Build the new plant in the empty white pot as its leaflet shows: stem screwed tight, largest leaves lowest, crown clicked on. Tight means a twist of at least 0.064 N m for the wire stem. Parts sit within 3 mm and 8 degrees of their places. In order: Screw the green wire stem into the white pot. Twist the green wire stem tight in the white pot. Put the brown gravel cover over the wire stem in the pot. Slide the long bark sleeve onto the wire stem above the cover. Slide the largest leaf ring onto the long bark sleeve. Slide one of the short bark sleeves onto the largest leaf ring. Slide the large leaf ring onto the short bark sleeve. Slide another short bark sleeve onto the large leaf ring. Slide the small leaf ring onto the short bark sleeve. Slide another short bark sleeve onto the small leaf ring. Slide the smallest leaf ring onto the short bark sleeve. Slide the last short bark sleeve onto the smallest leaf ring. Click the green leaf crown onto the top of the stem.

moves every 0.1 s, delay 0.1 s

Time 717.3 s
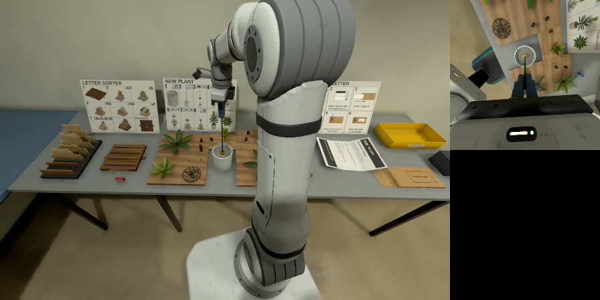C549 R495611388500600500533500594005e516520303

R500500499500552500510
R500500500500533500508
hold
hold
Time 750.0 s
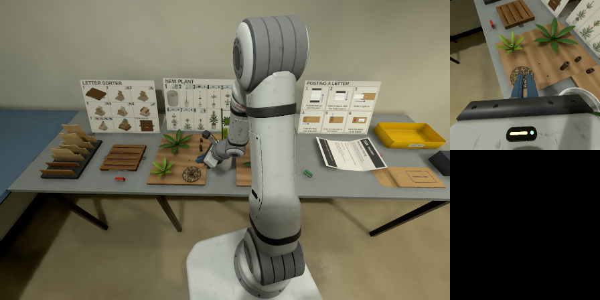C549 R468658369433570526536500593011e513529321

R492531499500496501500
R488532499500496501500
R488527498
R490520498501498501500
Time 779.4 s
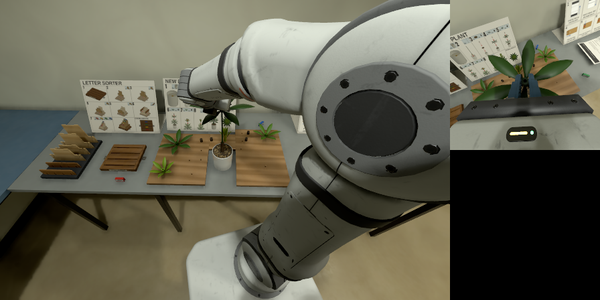C549 R496595384527568568593500462015e524515272

R501505512500499500500
R501506505
R500508501
R499514500
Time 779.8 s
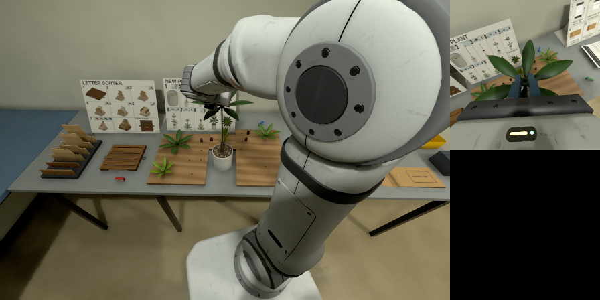C549 R496597391527568568593500463015e521515277

R499520500
R500529500
R500537500
R500542500
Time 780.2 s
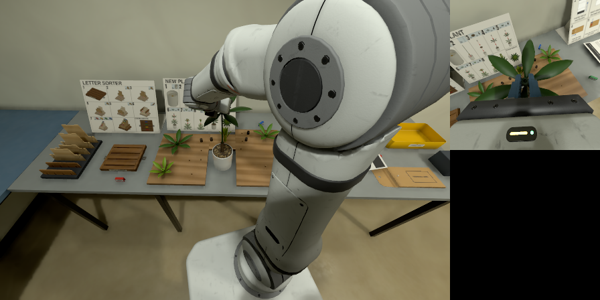C549 R496605391527568568593500463015e519516281

R500544500
R500544500
R500544500
R499542499
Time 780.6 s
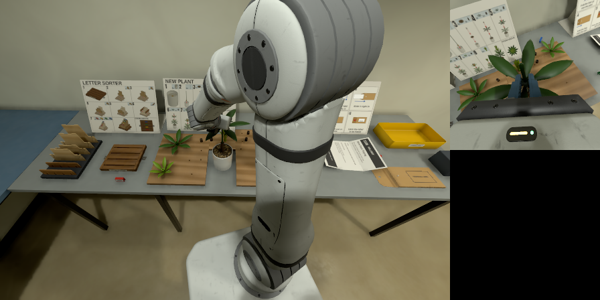C549 R496623391527568568593500463015e512518292

R499540499
R500533499
R500524500
R500515500
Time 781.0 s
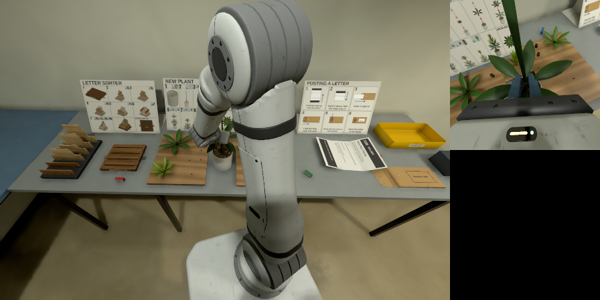C549 R496640390527568568593500463015e505522304

R500509500500501500510
R500504500
hold
hold
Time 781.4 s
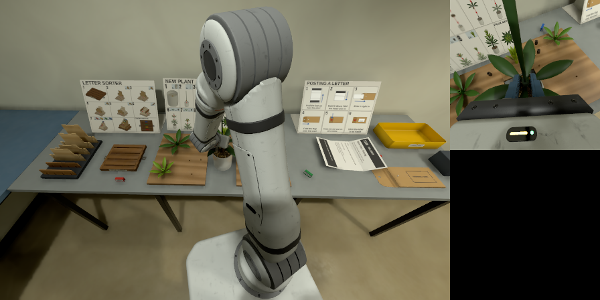C549 R495645390527568568593500463025e503524308

hold
hold
R498495495
R496489489
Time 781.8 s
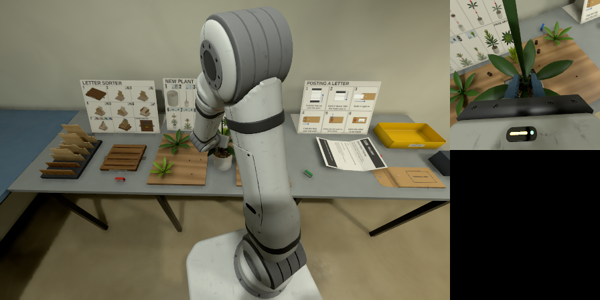C549 R495645390527568568593500463025e503524308

R493482482
R489477479
R481471483502501499500
R473469491504503499500
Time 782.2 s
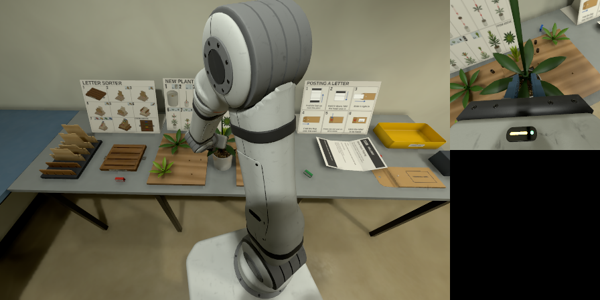C549 R492638384527568568593500463025e505521299

R465476506505504498500
R461487521505505498500
R461500533504505498500
R464509537503505498500
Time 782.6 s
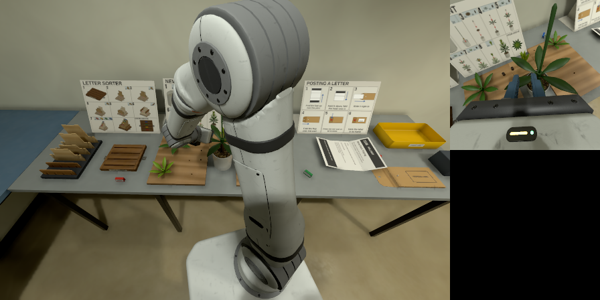C549 R479628386533563571591500458025e500521297

R468516539502505499500
R471520539502505499500
R475524539502505499500
R478528539502504500500
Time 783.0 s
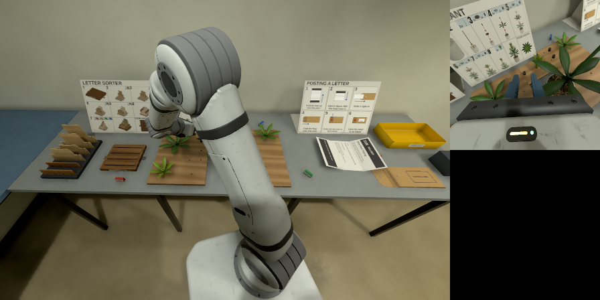C549 R466633400539560570587500451025e486532312

R481532539501504500500
R486535538501505500500
R491538535500506500500
R497541532500507501500
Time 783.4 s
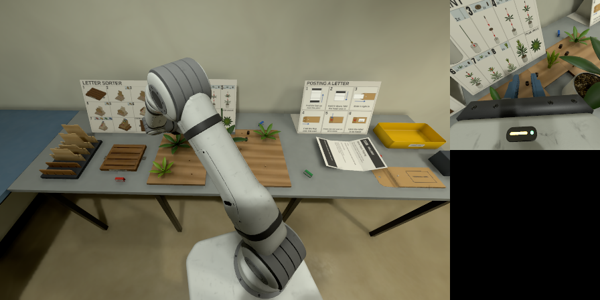C549 R457647418546558567583500444025e474548327

R508544526499507502500
R518545518498508502500
R529538506498508502500
R536530495498508503500
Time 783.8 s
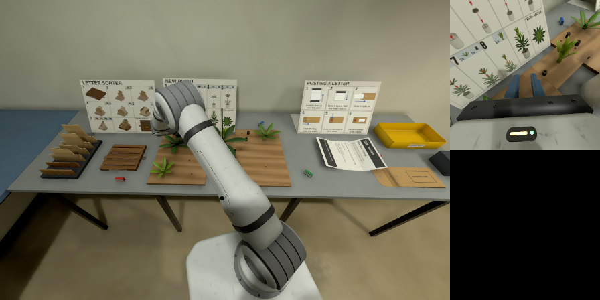C549 R459666429552560560576500435025e470565339

R534518489498506503500
R526510488498504502500
R516504491499503501500
R509502495
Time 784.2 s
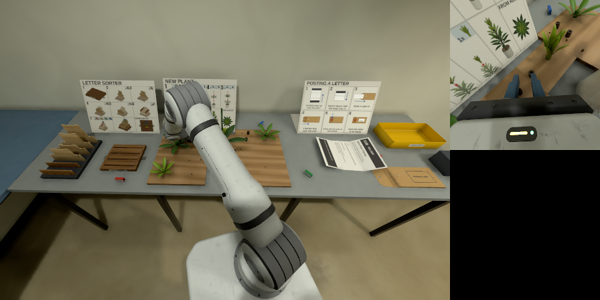C549 R473675425555564554570500428025e474566343

hold
R501500499
hold
hold
hold
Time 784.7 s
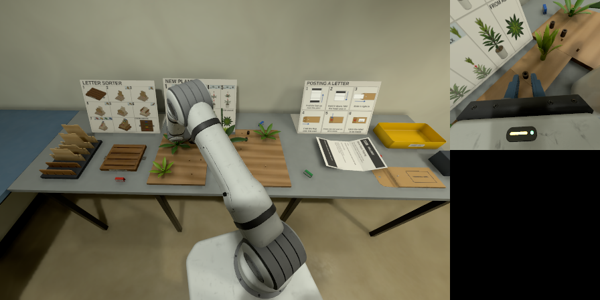C549 R475675424556564553569500427025e475565343

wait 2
R504505503
R509510507
R511513510
R511512510
R508509508
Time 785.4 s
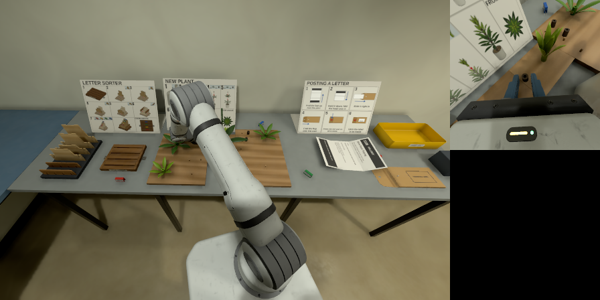C549 R478679426556564553569500427025e476568345

R506506505
R503503503
hold
hold
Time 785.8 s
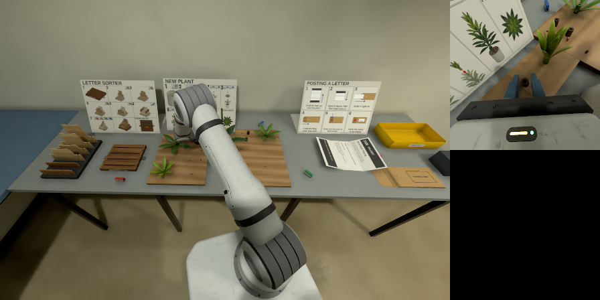C549 R481682429556564553569500427025e477570348

R500499499500500500475
hold
hold
hold
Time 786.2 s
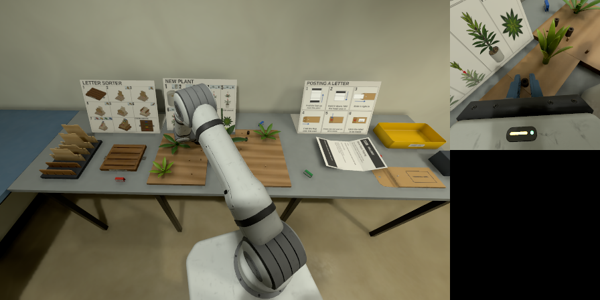C549 R481682429556564553569500427015e477570348

hold
hold
R500494500
R499488501
R497488504500499500500
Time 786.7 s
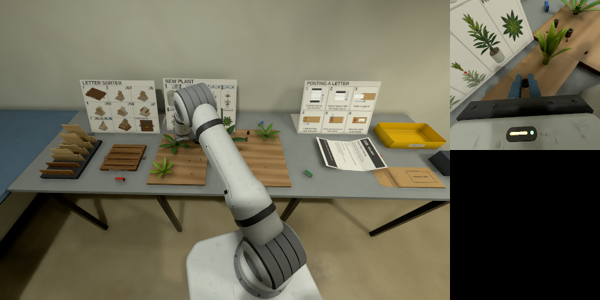C549 R481680429556564553569500427014e477570347

R492491509500496500500
R483490517500492500500
R475483521500489500500
R472471517500488500500
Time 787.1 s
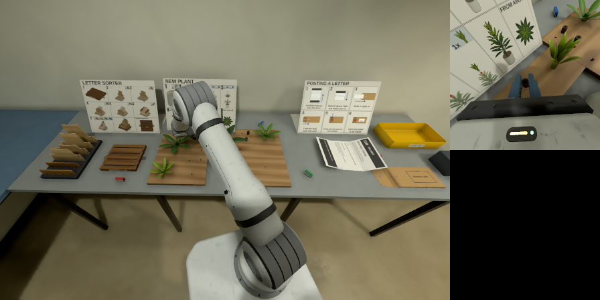C549 R475676434551564557574500433014e477568347

R473459508500489501500
R480451496500491501500
R487450486500493500500
R493450479500494500500
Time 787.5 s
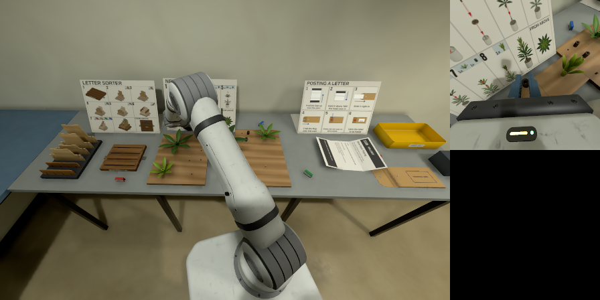C549 R466658436542565564583500445014e478560341

R497451475500496500500
R501453471500497500500
R504455470500497500500
R507456469
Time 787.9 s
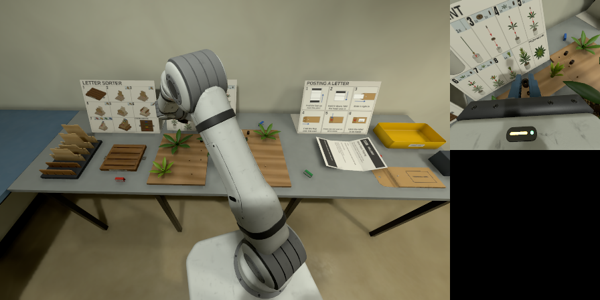C549 R464638425537565567587501450014e483543328

R510457467499499499500
R512458466499499499500
R514459466500498500500
R517461465
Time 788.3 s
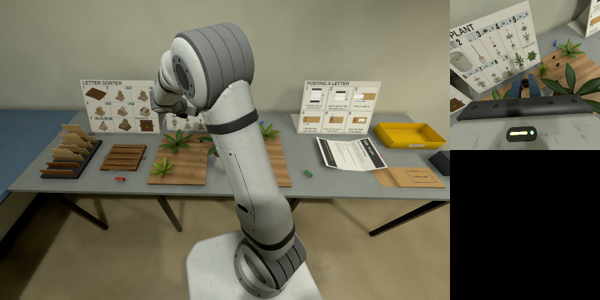C549 R468620411536565567588500453014e492529312

R519463464500499500500
R522466464
R526468465
R530472466
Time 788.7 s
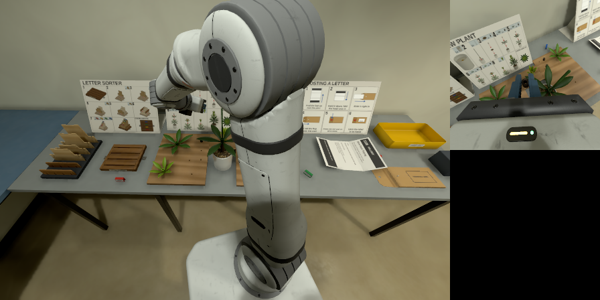C549 R475606398534564569589501455014e505520295

R531477469500500499500
R528484475
R523490483
R515496490
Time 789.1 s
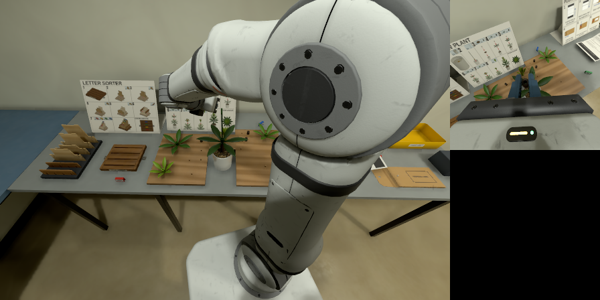C549 R488595384534564569589500455014e518515279

R508498495
hold
R501499500
hold
R501500500
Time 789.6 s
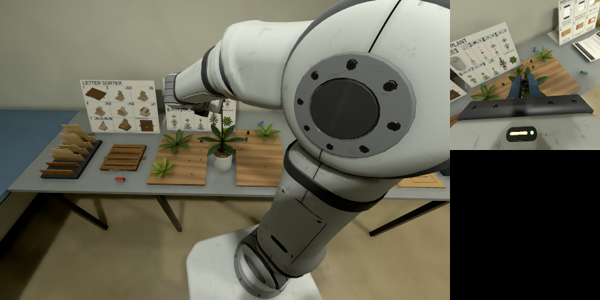C549 R492594382535564568589500455014e522515275

hold
R500500500
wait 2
R503499506
R506499513
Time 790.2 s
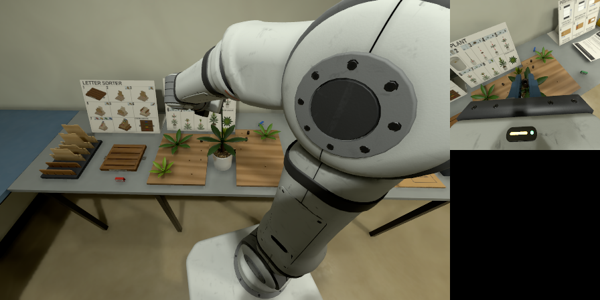C549 R492594382535564568589500455014e522515275

R509500519
R510501520
R507504514
R503507506
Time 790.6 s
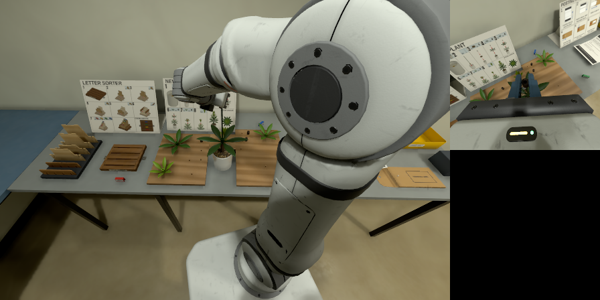C549 R496595390535564568589500455014e520515278

R500509501
R500511500
R500518500
R500526500
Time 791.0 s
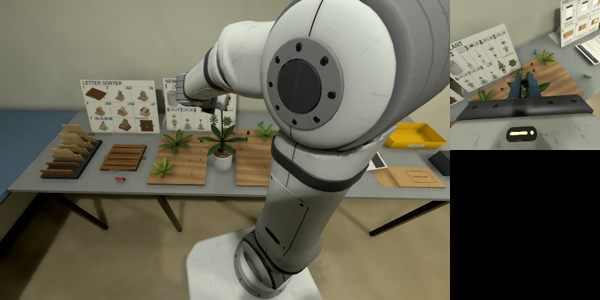C549 R496599391535564568589500455014e518515280

R500535500
R500540500
R500543500
R500544500
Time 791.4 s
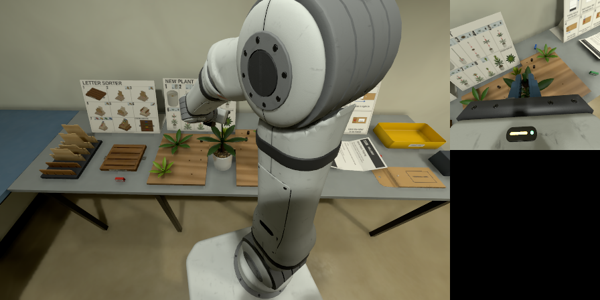C549 R496614391535564569589500455014e514517287

R500543500
R500541499
R500533499
R500524500
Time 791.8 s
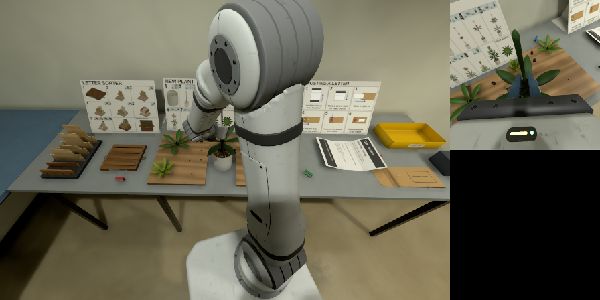C549 R496632390535564568589500455014e507520299

R500515500
R500509499499500500511
R500504499
R500501500
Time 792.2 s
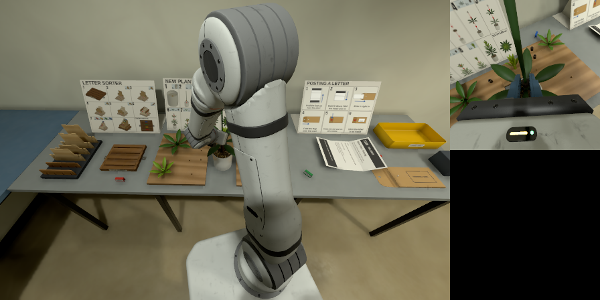C549 R496638390535565568589500455022e503523305

hold
hold
hold
R498495495
R495491490
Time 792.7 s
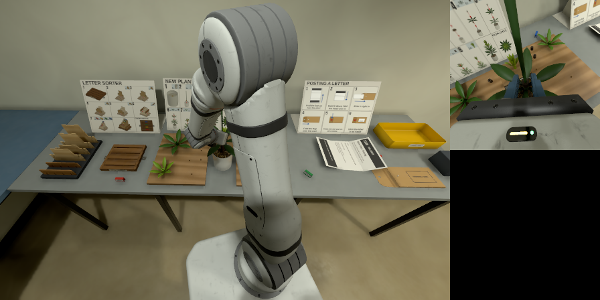C549 R496638390535565568589500455025e503523305

R494489487
R492491489
R485494491
R476498491501501500500
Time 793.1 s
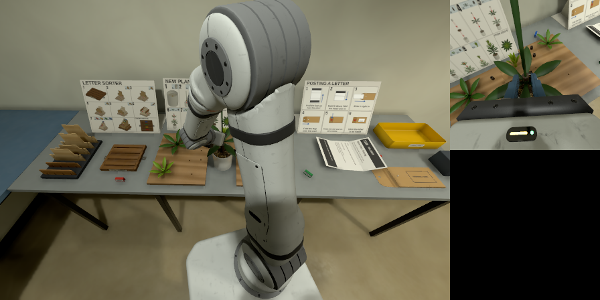C549 R493634386535565568589500455025e504521300

R464500492501500500500
R455501495500497500500
R449504501500495500500
R448508507500493500500
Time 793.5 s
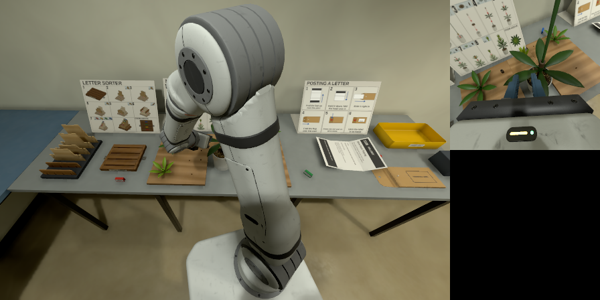C549 R476634383533564569590500457025e498523299

R449514514500492500500
R453519520500491501500
R458525525500491501500
R463530527500491500500
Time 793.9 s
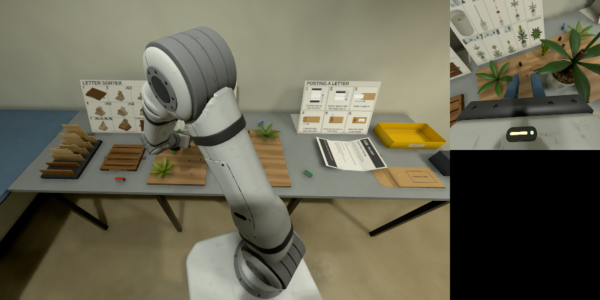C549 R458640388526564572594500466025e486529306

R467534528500492500500
R471536528500492501500
R473538528500492501500
R475539528500493500500
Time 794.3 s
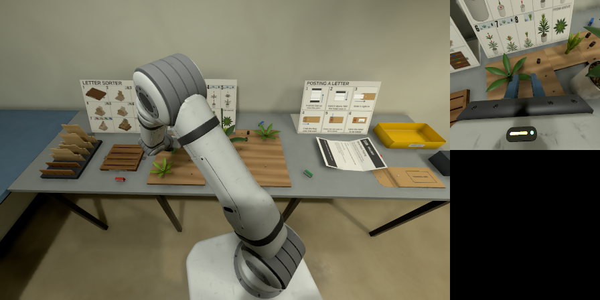C549 R442656401517564575598500478025e474541317

R477538526500494500500
R480534522500495501500
R486526517500496501500
R491518512500497500500
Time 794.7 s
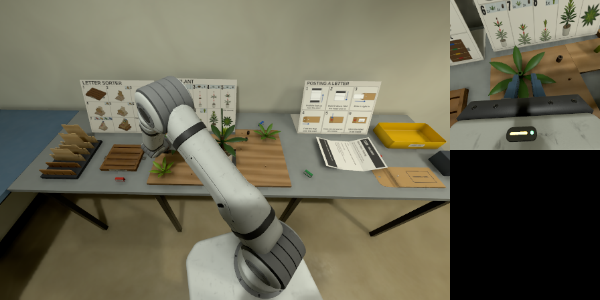C549 R433671411511564576599500486025e466556327

R495510507500498500500
R497505503
hold
hold
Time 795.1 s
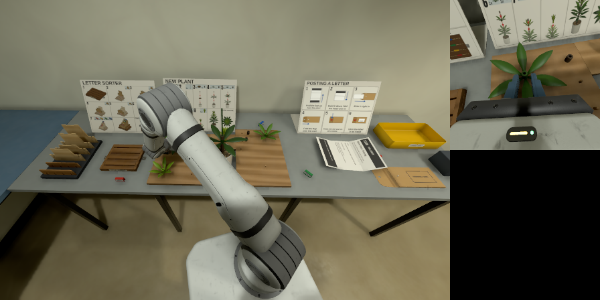C549 R431675414510565576599500488025e463561330

hold
hold
R500500501
hold
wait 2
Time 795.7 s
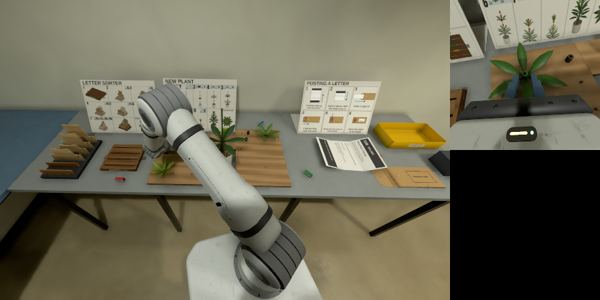C549 R431675414509565576599500488025e463561330

R501503503
R501507507
R501510510
R501510512
R501510512
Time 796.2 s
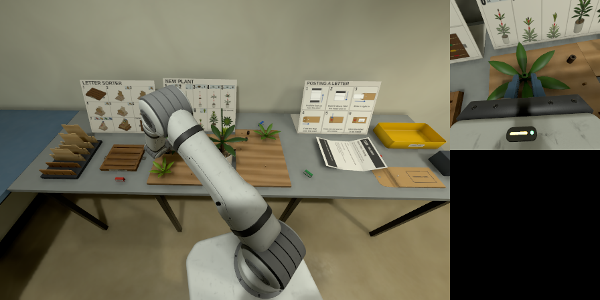C549 R431678417509565576599500488025e463564332

R501508510
R501506507
R500504504
R500502502
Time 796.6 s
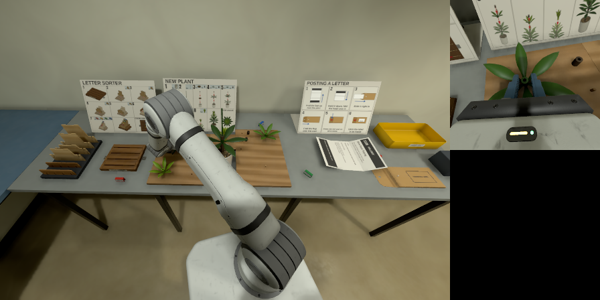C549 R431682421510565576599500488025e463568335

hold
hold
R500500500500499500475
hold
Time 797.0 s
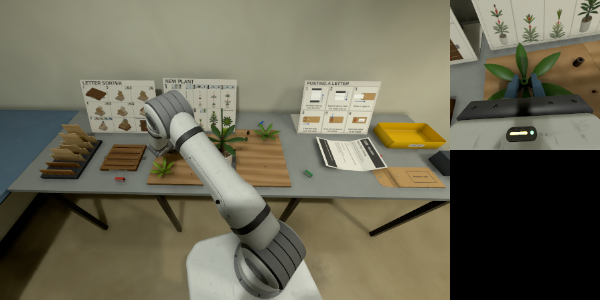C549 R431682421509565576599500488025e463568336

hold
hold
hold
hold
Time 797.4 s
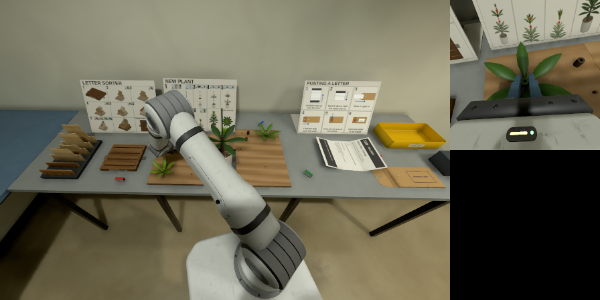C549 R431682422509565576599500489015e463568336

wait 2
R500493500
R500485499
R502475497
R503467495
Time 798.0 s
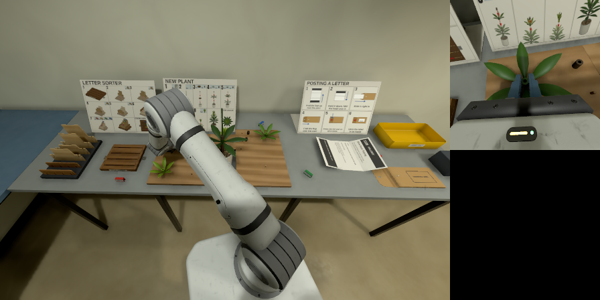C549 R431679421509565576599500489015e464566335

R506459490
R510454485
R513452481501500500500
R515453479
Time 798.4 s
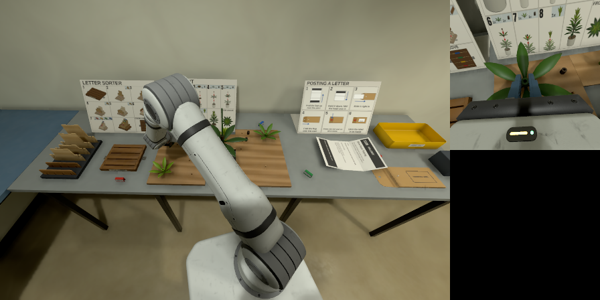C549 R434663417508564576599500489015e470553328

R516454478
R518455477500500500500
R520456476
R521457475
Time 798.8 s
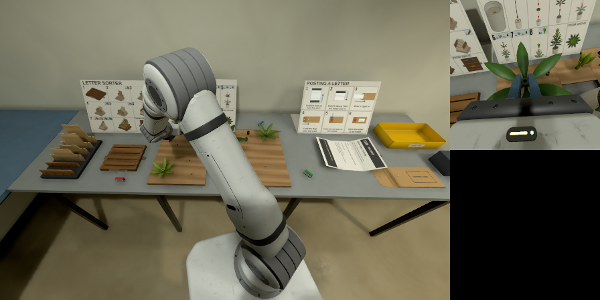C549 R440643408508564577599500489015e480537316

R523458474
R524459474
R525460474
R527461475
